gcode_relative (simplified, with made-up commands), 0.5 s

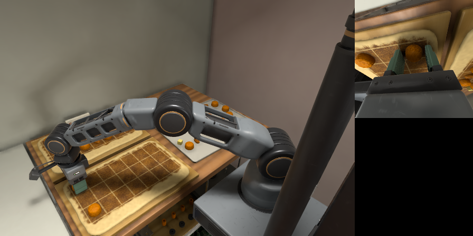R 484 437 45, 0 -1 -100, 100 -1 0, 50. Base. Camera -134 545 670, 62 -55 -56, -66 -75 1

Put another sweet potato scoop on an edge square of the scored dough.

G91 G1 X6.1 Y-64.1 Z32.9
